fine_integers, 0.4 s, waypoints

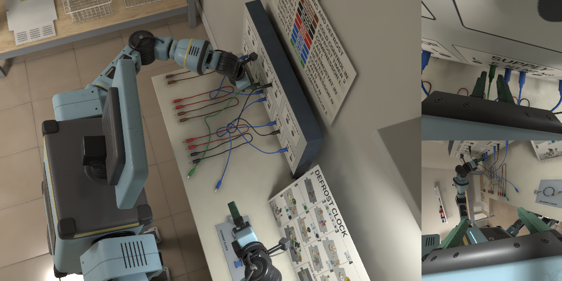R 407 -232 387, 2 84 -55, 23 -54 -81, 110. L 657 333 129, 51 -1 -86, 0 -100 1, 23. Base. Camera 257 -527 1623, 10 41 -91, 96 -29 -2
40702,-23209,38747,-21397,-2395,-1523,11000,65653,33267,12894,30174,-8,8308,2336,0,0,0

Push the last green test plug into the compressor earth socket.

40670,-23185,38704,-21399,-2402,-1536,11000,58750,31183,12894,29352,-3679,8170,2336,5,-11,0
